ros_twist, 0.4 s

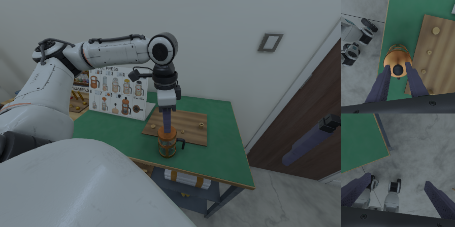R 422 -128 234, 0 0 -100, 0 -100 0, 128. L 348 272 177, 1 0 -100, 66 75 0, 35. Base. Head 42 40. Camera 133 57 492, 57 51 -64, 67 -74 0

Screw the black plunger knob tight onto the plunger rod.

right_twist: {linear: {x: 0.000, y: 0.000, z: 0.000}, angular: {x: 0.00, y: 0.00, z: 0.00}}
right_gripper: {position: 0.128}
left_twist: {linear: {x: 0.000, y: 0.000, z: 0.001}, angular: {x: 0.00, y: 0.00, z: 1.92}}
left_gripper: {position: 0.035}
cmd_vel: {linear: {x: 0.000, y: 0.000}, angular: {z: 0.000}}
head: {pan: 0.00, tilt: 0.00}
